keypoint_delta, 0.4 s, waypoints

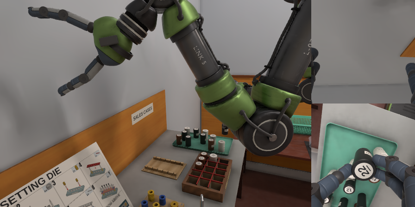R 367 456 1079, 0 100 1, -9 1 -100, 27, tips 0 -23 145, 12 21 146, -12 21 146. L -198 4 408, -99 13 -3, 13 99 0, 126, tips 0 75 145, 12 -74 147, -12 -74 147. Base. Camera 604, -2 28 96, 100 6 0

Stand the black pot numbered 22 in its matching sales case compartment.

R437501326502501485504501515t500515494i500487496m500487496 L500500500500500500500500500 B500500500
